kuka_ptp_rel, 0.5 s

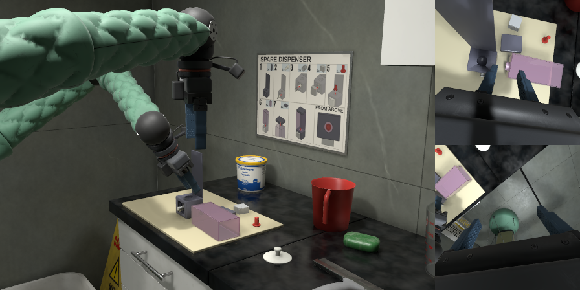R joints 136 44 -111 100 -57 97 -128, 705 -228 310, 0 0 -100, 0 -100 0, 110. L joints 127 30 -117 117 -97 77 103, 741 73 116, 51 19 -84, 34 -94 -1, 39. Torso joints 477. Base. Camera 569 -1074 465, 21 96 -20, 98 -21 0

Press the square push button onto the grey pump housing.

L: PTP_REL {A1 -4.61, A2 -1.40, A3 5.35, A4 -16.82, A5 21.31, A6 3.71, A7 -20.01}
L: GRIP(49.9)
